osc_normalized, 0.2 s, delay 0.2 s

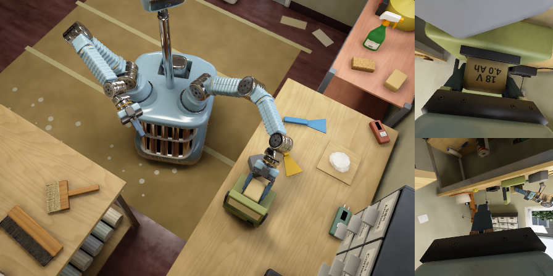R 481 11 114, 70 65 -30, -68 73 0, 0. L 640 501 84, 79 -32 -52, 37 93 0, 71. Camera 1085 337 1395, -44 -4 -90, -16 99 4

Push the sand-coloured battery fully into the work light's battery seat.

[0.000, 0.000, 0.000, 0.000, 0.000, 0.000, 1.00, 0.001, -0.001, -0.004, 0.000, 0.000, 0.000, -0.28]
